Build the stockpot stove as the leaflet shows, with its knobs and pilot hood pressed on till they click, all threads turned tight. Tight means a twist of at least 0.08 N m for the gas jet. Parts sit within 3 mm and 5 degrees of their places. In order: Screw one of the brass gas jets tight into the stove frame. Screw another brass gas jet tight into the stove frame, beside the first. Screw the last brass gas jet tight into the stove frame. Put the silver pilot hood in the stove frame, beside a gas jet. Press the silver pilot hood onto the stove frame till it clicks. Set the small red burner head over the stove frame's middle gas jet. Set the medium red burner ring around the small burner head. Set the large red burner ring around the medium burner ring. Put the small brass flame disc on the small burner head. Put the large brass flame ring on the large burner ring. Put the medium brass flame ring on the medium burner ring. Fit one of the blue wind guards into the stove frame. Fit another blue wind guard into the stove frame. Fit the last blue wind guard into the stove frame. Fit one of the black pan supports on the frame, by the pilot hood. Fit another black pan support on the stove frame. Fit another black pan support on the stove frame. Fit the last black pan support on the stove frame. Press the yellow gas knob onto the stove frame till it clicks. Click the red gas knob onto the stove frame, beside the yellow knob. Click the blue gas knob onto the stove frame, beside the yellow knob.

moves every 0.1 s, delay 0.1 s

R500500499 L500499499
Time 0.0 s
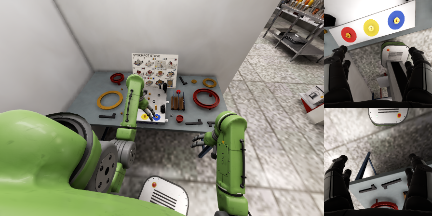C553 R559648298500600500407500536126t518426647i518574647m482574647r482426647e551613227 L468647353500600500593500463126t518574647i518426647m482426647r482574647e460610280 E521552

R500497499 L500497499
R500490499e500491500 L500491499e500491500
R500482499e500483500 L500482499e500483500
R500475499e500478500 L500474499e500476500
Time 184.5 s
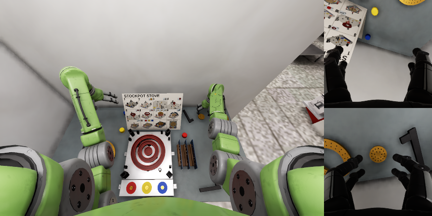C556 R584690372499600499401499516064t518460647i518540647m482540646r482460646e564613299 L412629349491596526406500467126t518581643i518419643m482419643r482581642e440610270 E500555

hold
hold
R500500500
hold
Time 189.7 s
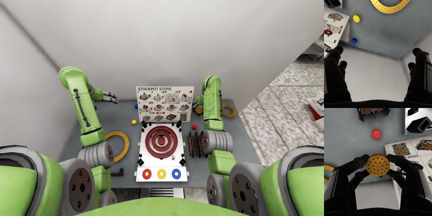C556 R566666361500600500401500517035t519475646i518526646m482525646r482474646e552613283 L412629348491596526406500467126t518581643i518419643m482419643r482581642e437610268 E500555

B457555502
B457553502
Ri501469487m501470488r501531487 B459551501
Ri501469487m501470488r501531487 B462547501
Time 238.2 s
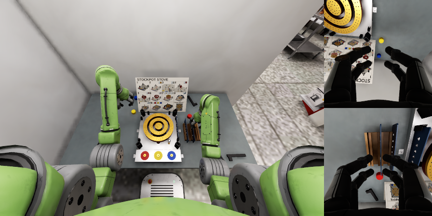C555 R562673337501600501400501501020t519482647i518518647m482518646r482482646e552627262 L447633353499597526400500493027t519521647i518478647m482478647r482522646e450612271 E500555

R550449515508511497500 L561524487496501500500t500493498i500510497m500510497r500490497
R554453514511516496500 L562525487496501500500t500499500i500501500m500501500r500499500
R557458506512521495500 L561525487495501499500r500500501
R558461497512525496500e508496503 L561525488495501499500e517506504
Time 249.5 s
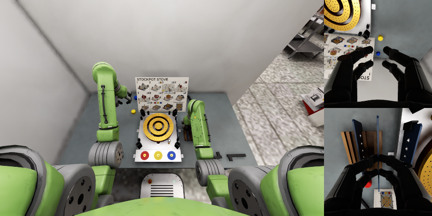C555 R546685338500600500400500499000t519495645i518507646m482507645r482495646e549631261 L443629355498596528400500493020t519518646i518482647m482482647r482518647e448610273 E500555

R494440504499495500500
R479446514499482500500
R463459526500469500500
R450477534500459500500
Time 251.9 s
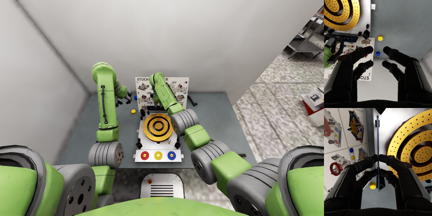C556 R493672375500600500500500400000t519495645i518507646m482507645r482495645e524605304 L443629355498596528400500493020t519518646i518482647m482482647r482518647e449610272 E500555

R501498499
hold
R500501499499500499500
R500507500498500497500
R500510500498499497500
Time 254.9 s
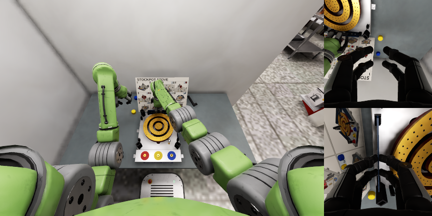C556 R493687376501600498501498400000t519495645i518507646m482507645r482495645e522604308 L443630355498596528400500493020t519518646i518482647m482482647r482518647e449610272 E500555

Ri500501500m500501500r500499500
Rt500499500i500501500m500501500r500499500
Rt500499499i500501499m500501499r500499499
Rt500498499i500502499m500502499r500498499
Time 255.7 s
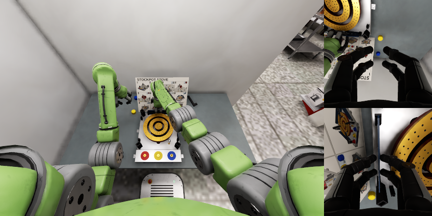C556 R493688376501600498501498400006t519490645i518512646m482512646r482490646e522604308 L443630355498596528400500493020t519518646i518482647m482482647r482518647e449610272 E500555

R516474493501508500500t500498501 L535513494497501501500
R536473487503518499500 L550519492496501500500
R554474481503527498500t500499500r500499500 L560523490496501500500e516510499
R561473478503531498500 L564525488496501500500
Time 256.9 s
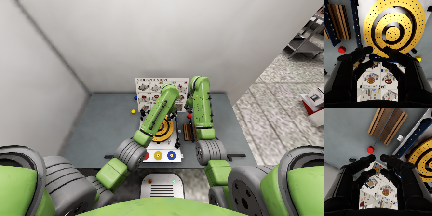C555 R553655357507599511413511453009t519488646i518513646m482513647r482487646e548618277 L510659345498599511400498497020t519518646i518482647m482482647r482518647e469615274 E500555

R562473478506533501500 L561524490496501498500e532497515
R562473479506533501500 L561524491496501498500
R562472479506532502500e516491492 L560525491496501499500
R562471479507532503500 L560523491496501498500
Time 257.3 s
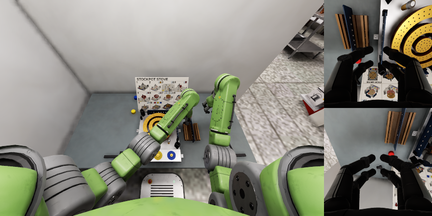C555 R578643348510598516401511497009t519488646i518513646m482513647r482487646e554616271 L536668341498600505400498498020t519518646i518482647m482482647r482518647e483612280 E500555

R561473478507532503500 L552521492497501498500
R560473479507531503500e519488499 L540516494498501498500
R552474481506527503500 L525509496
R540480484505521502500 L510503498
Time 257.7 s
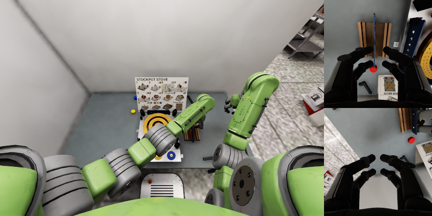C555 R603633340513597522409503541009t519488646i518513646m482513647r482487646e561612269 L555677338499600500400499500020t519518646i518482647m482482647r482518647e497606286 E500555

R524487489503514501500 L500500500500500499500
R510493495
L498498500
hold
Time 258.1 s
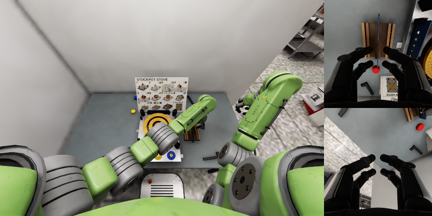C555 R613628337515596523417499556009t519488646i518513646m482513647r482487646e566610269 L557678338499600500400499500020t519518646i518482647m482482647r482518647e499605287 E500555

hold
hold
hold
R497499498 L498499499
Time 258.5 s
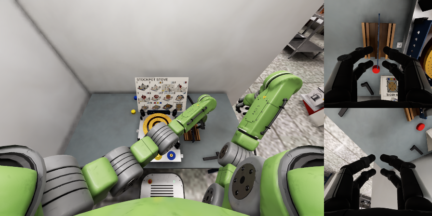C555 R613628337515596523417500556009t519488646i518513646m482513647r482487646e566610269 L557677338499600500400499500020t519518646i518482647m482482647r482518647e499605287 E500555

hold
R497499499
hold
hold
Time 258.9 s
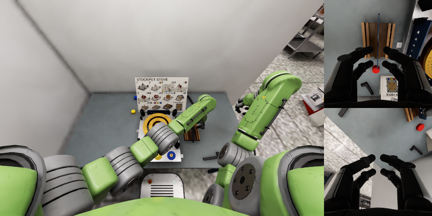C555 R612628337515596523417500556009t519488646i518513646m482513647r482487646e566610269 L557677338500600500400500500020t519518646i518482647m482482647r482518647e499605287 E500555

L499509496
L498520494
L498528494
L499527496500500499500
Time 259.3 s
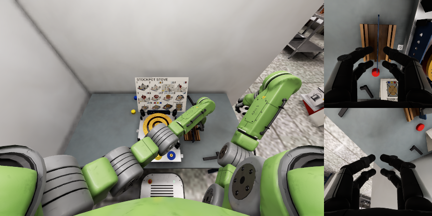C555 R612628337515596523417500555009t519488646i518513646m482513647r482487646e566610269 L557683337499600500400499500020t519518646i518482647m482482647r482518647e499606287 E500555

L499523497
L498516498
L498508499
L499502499
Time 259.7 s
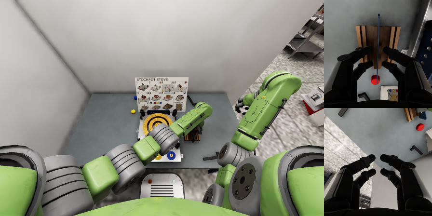C555 R612628337515596523417500555009t519488646i518513646m482513647r482487646e566610269 L557692336500600500400500500020t519518646i518482647m482482647r482518647e500608287 E500555

hold
hold
L499484499
L499469499
L499462499e496497496
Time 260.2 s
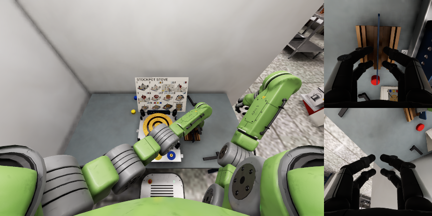C555 R612628337515596523417500555009t519488646i518513646m482513647r482487646e566610269 L557691336500600500400500500020t519518646i518482647m482482647r482518647e500608287 E500555

L498466498
L498478499
L499491499
hold
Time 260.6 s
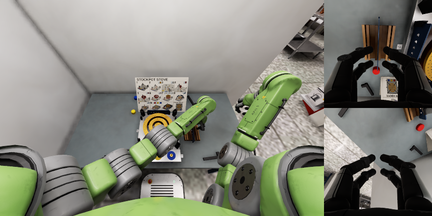C555 R612628337515596523417500555009t519488646i518513646m482513647r482487646e566610269 L557677337501600500400501500020t519518646i518482647m482482647r482518647e498607286 E500555

hold
R491513504501498499500t500497500i500503500m500503500r500497500 L486494501501500500500
R482527509502496498500t500494500i500506500m500505500r500495500 L471487503502500500500
R470541514500492497500i500505500 L455481506503499500500
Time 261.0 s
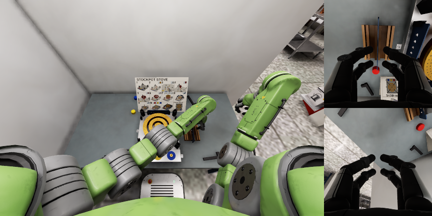C555 R611630338515596523416500555010t519487646i518513646m482513647r482487646e565611269 L555677337500600500400500500020t519518646i518482647m482482647r482518647e497607285 E500555

R460547516497487498500 L444476508504499500500
R448545510491480501500 L438474509504499501500
R441538500486475504500 L437473509504499501500
R441539490487476504500 L437473509504499501500
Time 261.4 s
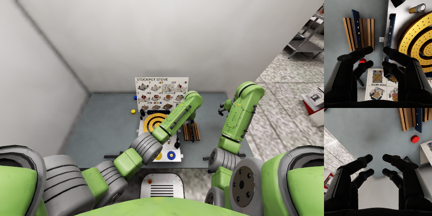C555 R596648344513597520408504538020t519482646i518518646m482518647r482482646e560621268 L535668340500600506400501499020t519518646i518482647m482482647r482518647e483613280 E500555

R444544485490480504500 L437473509504499501500
R444545486492485504500e491509490 L437473508504499501500e472504490
R445541491493488504500e488510492 L437472508504498501500
R452534496495491503500 L436473509504498501500
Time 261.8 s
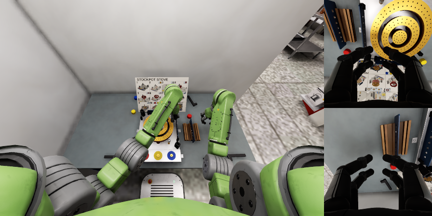C555 R573666339503600506400503509020t519482646i518518646m482518647r482482646e553624263 L510657344500599512400501497020t519518646i518482647m482482647r482518647e469615274 E500555

R464524499496495502500 L436473510504499502500
R480512500498498502500 L436473510504499502500
L437473510504499501500
L438473509505499501500
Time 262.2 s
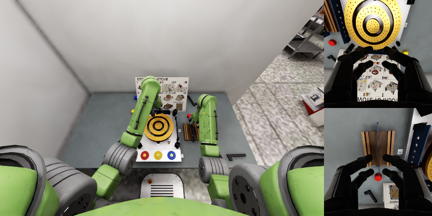C555 R557677338500600500400500500020t519482646i518518646m482518647r482482646e551627262 L484645349499598518400500496020t519518646i518482647m482482647r482518647e460614271 E500555

L438473508505499501500
L438473508504498501500
L441474509504498501500
L451479507504499501500
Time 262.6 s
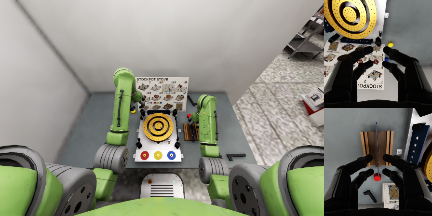C555 R557677338499600500400499500020t519482646i518518646m482518647r482482646e551627262 L458635353499597524400501494020t519518646i518482647m482482647r482518647e453611271 E500555

L465485505
Re500499501 L482492502e495500506
L494496500
hold
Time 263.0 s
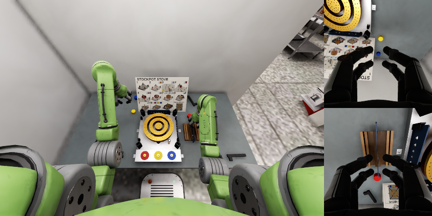C555 R558677338500600500400500500020t519482646i518518646m482518647r482482646e551627262 L443628355499596527400500493020t519518646i518482647m482482647r482518647e449609273 E500555

hold
hold
hold
hold
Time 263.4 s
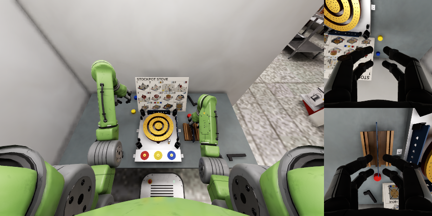C555 R557676338500600500400500500020t519482646i518518646m482518647r482482646e551627262 L443628356498596527400500493020t519518646i518482647m482482647r482518647e448609274 E500555

R500500500 L500500499501500500500
hold
hold
hold
R500510496
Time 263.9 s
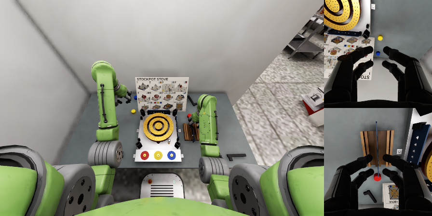C555 R557677338500600500400500500020t519482646i518518646m482518647r482482646e551627262 L443628356498596528400500493020t519518646i518482647m482482647r482518647e448609273 E500555

R500521493500499499500
R500528493
R500527496
R500523497
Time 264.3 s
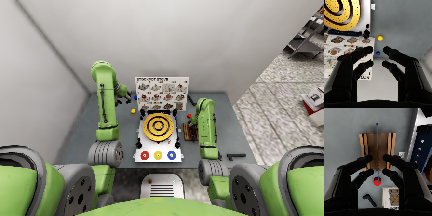C555 R557684337500600500400500499020t519482646i518518646m482518647r482482646e551630260 L443628356498596528400500493020t519518646i518482647m482482647r482518647e448609273 E500555

R500517498
R500509499
hold
hold
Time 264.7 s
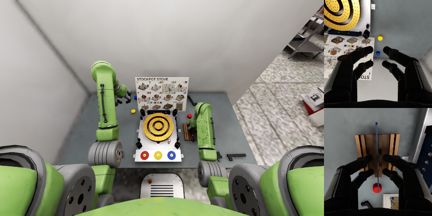C555 R557691336500600500400500500020t519482646i518518646m482518647r482482646e551632259 L443628356498596528400500493020t519518646i518482647m482482647r482518647e448609273 E500555

hold
Rt500504500i500495500m500495500r500505500
hold
Rt500504500m500495500r500505500
Rt500504500i500495500m500495500r500505500
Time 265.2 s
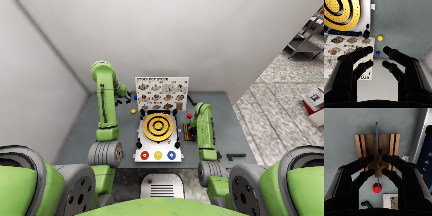C555 R558691336500600500400500500014t519485646i518515647m482515647r482485647e551632259 L443628356498596528400500493020t519518646i518482647m482482647r482518647e448609273 E500555

Rt500504500i500495500m500495500r500505500
Rt500504500i500495500m500495500r500505500
Rt500504500i500495500m500495500r500505500
Rt500504500i500495500m500495500r500505500
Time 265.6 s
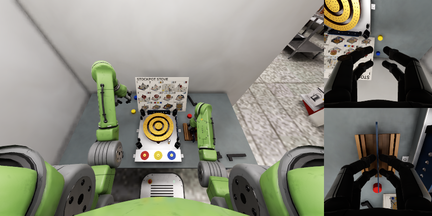C555 R558691336500600500400500500004t519489646i518510647m482509647r482491647e551632259 L443628356498596528400500493020t519518646i518482647m482482647r482518647e448609273 E500555

Rt500504501i500498500m500499500r500500499
Rt500505497i500490495m500490495r500511495
Rt500518490i500472483m500471483r500529483
Rt500529480i500459468m500458467r500542468
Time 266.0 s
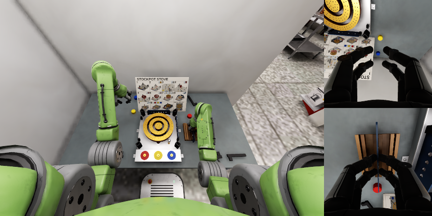C555 R558691336500600500400500500000t519492647i518508647m482508648r482491647e551632259 L443628356498596528400500493020t519518646i518482647m482482647r482518647e448609273 E500555

R500494499t500531478i500457464m500456463r500544463 L493499497500498500500
R500483499r500544464 L478500494500494500500
R500471499i500458465m500457464 L460500490500489500500
R499461499 L444500487500485500500
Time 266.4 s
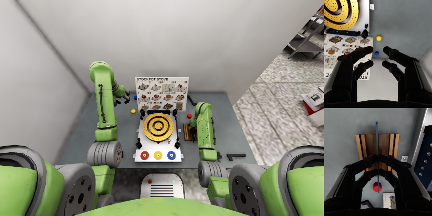C556 R557689336500600500400500499000t519494645i518506646m482506646r482494646e550631259 L439628355497596527401500490020t519518646i518482647m482482647r482518647e447609273 E500555

R497451499 L442501486500485500500
R493440500 L452501489500487500500
R480442501 L470500493500492501500
R459455502e492475511 L487499496500496501500
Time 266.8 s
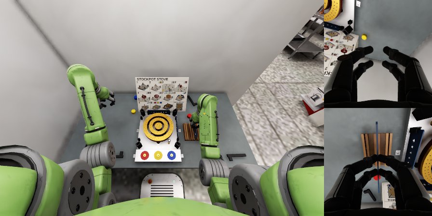C555 R557670336500600501400500500000t519494645i518506646m482506646r482494646e551625261 L418628350493596526405501470020t519518646i518482647m482482647r482518647e442609271 E500555

R441474502e487481509 Le499504503
R432487503e484485510 Le499506503
R429497502e482493514
R428499503e479497516
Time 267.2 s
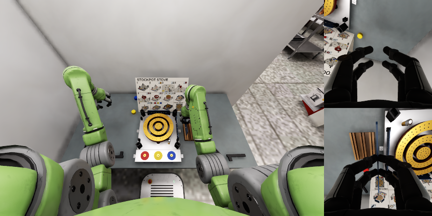C555 R535659338501600500400501500000t519494645i518506646m482506646r482494646e546618264 L414630349491596526406500467020t519518646i518482647m482482647r482518647e441611272 E500555

R429499503 L500500499
R429498503
R429499502
R429499502
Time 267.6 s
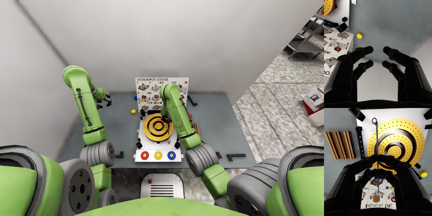C555 R510658339501600500400501500000t519494645i518506646m482506646r482494646e536617272 L414629349491596526406500467020t519518646i518482647m482482647r482518647e441611272 E500555

R429499503
R429499503
R433507502
R440519502
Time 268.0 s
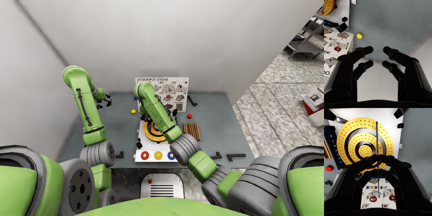C555 R477658340502600499400502500000t519494645i518506646m482506646r482494646e521615281 L414629349491596526406500467020t519518646i518482647m482482647r482518647e441611272 E500555

R457529501
R479532500
R496526499
R502513499
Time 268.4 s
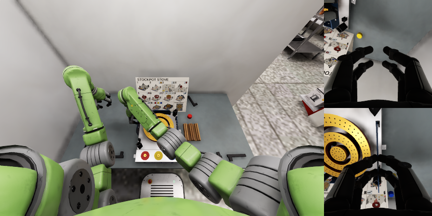C556 R459669341502600499400502499000t519494645i518506646m482506646r482494646e511615285 L415630349491596526406500467020t519518646i518482647m482482647r482518647e442611272 E500555

hold
hold
hold
hold
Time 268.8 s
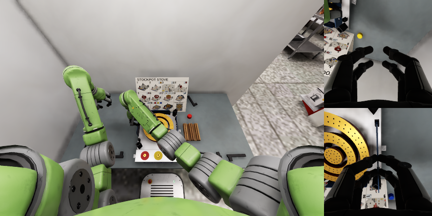C555 R458673341501600500400501500000t519494645i518506646m482506646r482494646e510617285 L414629349491596526406500467020t519518646i518482647m482482647r482518647e441611272 E500555

L501510497497509502500e500502499
L502522494494520503500e501506496
R502499499 L503537491492531505500e501512494
L503546489490539505500
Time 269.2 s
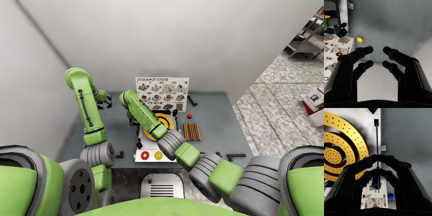C555 R458673341501600500400501499000t519494645i518506646m482506646r482494646e511617285 L415634348492597523402497480020t519518646i518482647m482482647r482518647e442612271 E500555

L502552488489544505500
R501498499500500500500 L501552489489546503500
L502552489490546502500
L502549489491544501500
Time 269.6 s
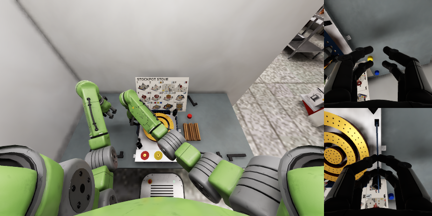C555 R458672341500600500400500500000t519494645i518506646m482506646r482494646e511617285 L415654344497599511408492539020t519518646i518482647m482482647r482518647e442620270 E500555

L503540490493536500500
R501498499 L502528492495526499500
L502514495497514500500
L501504497499505500500
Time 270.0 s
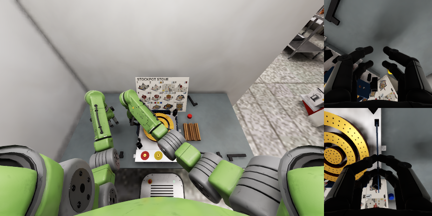C556 R459672341501600500400501500000t519494645i518506646m482506646r482494646e511617285 L416671340500600501440500580020t519518646i518482647m482482647r482518647e442628269 E500555

Re499498501 L501499499e499504502
hold
hold
R502504494
